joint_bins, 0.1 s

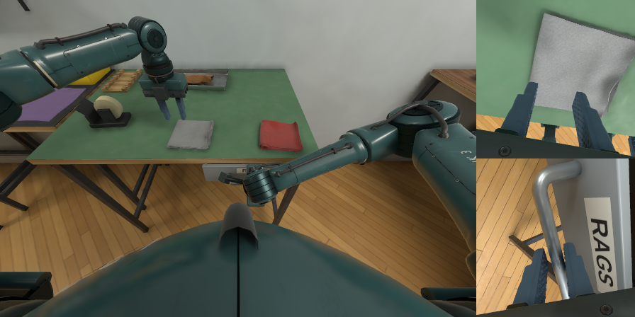R joints 82 21 -116 119 37 -80 22, 405 -47 739, 53 0 -85, 85 0 53, 19. L joints 94 34 -90 76 93 -93 40, 554 197 907, 0 -1 -100, -4 -100 1, 40. Torso joints 305. Base. Head 0 50. Camera 106 0 1229, 64 0 -77, 0 -100 0

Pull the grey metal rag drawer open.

128 128 128 129 128 127 128 44 128 128 128 128 128 128 128 92 128 128 128 128 128 128
